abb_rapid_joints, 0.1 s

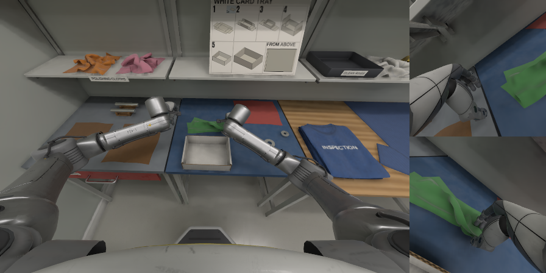R joints 37 28 -45 98 15 -81 57, 688 -136 34, 0 0 -100, 100 -3 0, 32, tips 16 34 134, 23 82 138, 6 83 137, -11 85 135. L joints 47 45 -59 102 21 -67 68, 722 178 86, 14 -1 -99, -99 4 -14, 54, tips 13 -16 134, 24 -86 135, 6 -86 135, -12 -86 132. Torso joints 715. Base. Head 0 50. Camera 133 1 629, 64 0 -77, 0 -100 0
T_ROB_R: MoveAbsJ [36.8,27.6,-45.2,98.1,15.1,-80.8,56.6], vmax, fine, tool0;
T_ROB_R: g_MoveTo 32.1;
T_ROB_R: Set_thumb [15.9,34.1,134.1];
T_ROB_R: Set_index [23.5,82.2,138.1];
T_ROB_R: Set_middle [6.2,82.7,137.3];
T_ROB_R: Set_ring [-10.6,85.1,134.7];
T_ROB_L: MoveAbsJ [46.9,44.5,-59.0,102.3,21.4,-67.2,68.0], vmax, fine, tool0;
T_ROB_L: g_MoveTo 54.0;
T_ROB_L: Set_thumb [12.9,-15.8,134.1];
T_ROB_L: Set_index [24.5,-86.1,135.2];
T_ROB_L: Set_middle [6.4,-85.9,135.0];
T_ROB_L: Set_ring [-11.6,-86.2,131.5];
Set_torso [715.4];
Set_base [0.0,0.0,0.0];
Set_head [0.1,50.0];

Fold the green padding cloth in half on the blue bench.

T_ROB_R: MoveAbsJ [36.9,27.7,-45.1,98.4,15.4,-81.2,56.6], vmax, fine, tool0;
T_ROB_R: g_MoveTo 41.0;
T_ROB_R: Set_thumb [15.6,34.3,134.1];
T_ROB_R: Set_index [24.5,93.7,137.6];
T_ROB_R: Set_middle [6.2,93.2,137.3];
T_ROB_R: Set_ring [-10.6,95.2,133.7];
T_ROB_L: g_MoveTo 54.1;
T_ROB_L: Set_thumb [12.7,-15.9,134.1];
T_ROB_L: Set_index [24.7,-86.6,135.5];
T_ROB_L: Set_ring [-11.6,-86.4,131.6];
